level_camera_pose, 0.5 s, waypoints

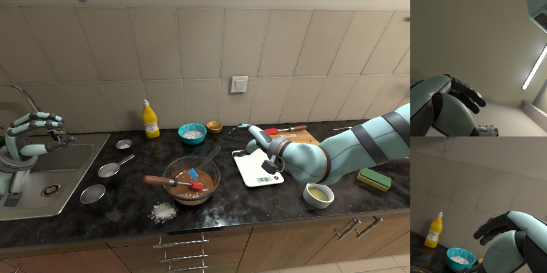R 87 295 370, -63 68 37, -10 -54 83, 48, tips 12 9 105, 18 70 106, 3 70 105. L -290 189 273, 95 -5 31, 0 99 15, 30, tips 13 -18 104, 18 -61 106, 3 -60 105. Base. Head -6 33. Camera 564, 0 59 81, 100 0 0
R522574342437568537490446583048t500500500i500500500m500500500 L427547318595495531500599515030t500500500i500500500m500500500 B500500500 E500500

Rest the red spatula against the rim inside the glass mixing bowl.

R523573343437568537490446583047m500498499 L427547318595495531500599515031t500501500i499500500m500499500
